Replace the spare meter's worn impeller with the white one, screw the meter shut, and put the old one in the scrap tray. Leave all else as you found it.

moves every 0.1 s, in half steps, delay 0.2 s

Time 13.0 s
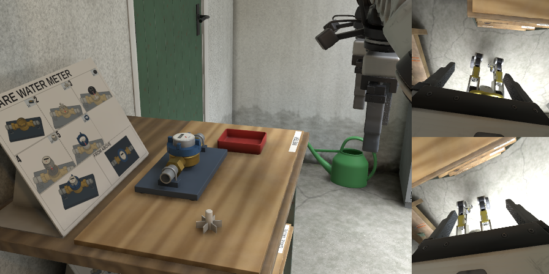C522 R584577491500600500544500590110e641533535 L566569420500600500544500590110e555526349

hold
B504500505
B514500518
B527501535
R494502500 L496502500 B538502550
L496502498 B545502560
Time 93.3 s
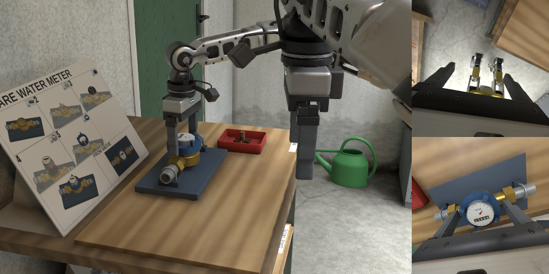C522 R488613517500600500472500404098e557549535 L534569400500600500510500599110e548526331

R500500500500390500500e500500500
R500500500500390500500
R500498498500390500500
R500500500500390500500
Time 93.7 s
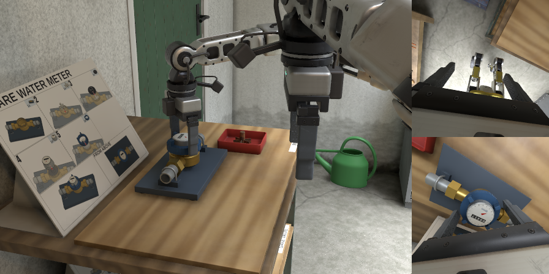C522 R488613517500600500552500415098e558551536 L534569400500600500510500599110e548526331

R500500500500390500500
R500500500500390500500
R500500500500390500500
R500500502500398500500e500500500
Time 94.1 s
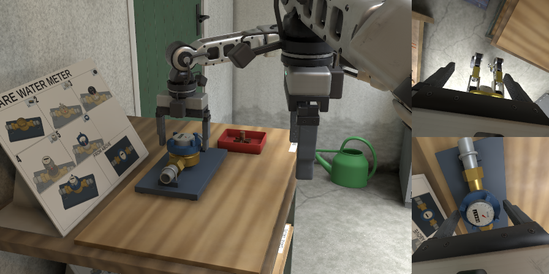C522 R488613517500600500598500481098e558552536 L534569400500600500510500599110e548526331

R500500500500436498500
R500500500500478500500
hold
R500500500500500500460
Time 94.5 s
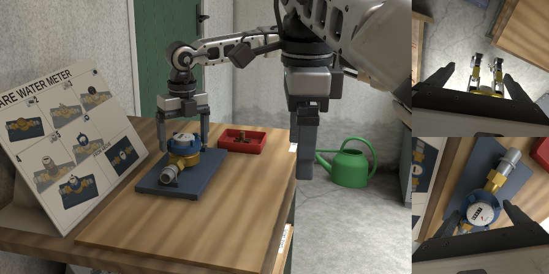C522 R488613517500600500588500548098e558553536 L534569400500600500510500599110e548527331

R500500500500500500460
R500500500500500500460
R500500500500500500490
R498500500500508500490
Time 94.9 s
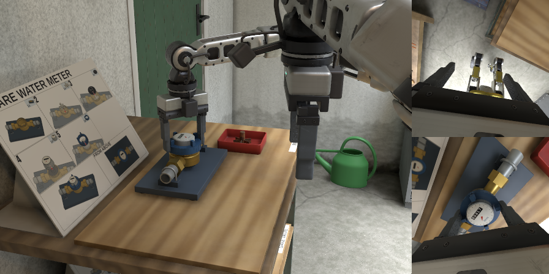C522 R488613517500600500587500550081e558553536 L534569400500600500510500599110e548526331

R498500500500548500490
R500500500500588500500
R500500500500606500500
R500500500500610500500
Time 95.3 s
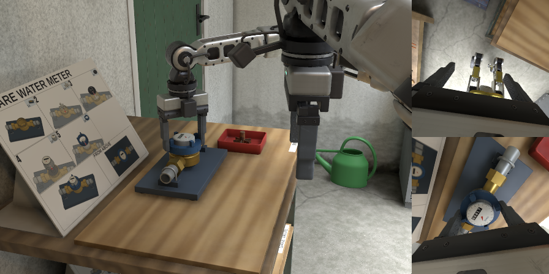C522 R488613517500600500593500536081e558553536 L534569400500600500510500599110e548526331

R500500500500610500500e500490498
R500500500500610500500
R500500500500610500500
R500500500500610500500
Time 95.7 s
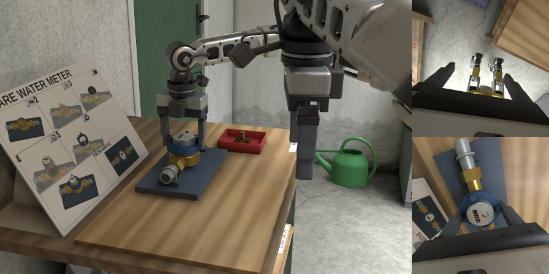C522 R488613517500600500590500456081e558552536 L534568400500600500510500599110e548526331

R500500500500610500500e502490498
R500500500500610500500
R500500498500610500500
R500500498500610500500
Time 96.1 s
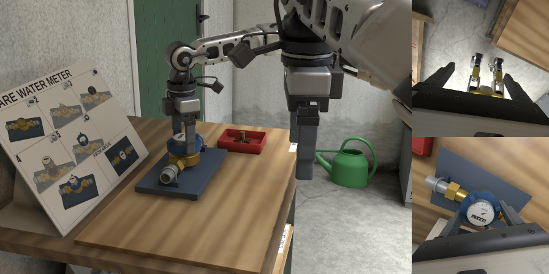C522 R488613517500600500528500404081e558550536 L534569400500600500510500599110e548526331

R502500498500610500500
R502500498500610500500e498488496
R500500498500610500500
R500500498500610500500
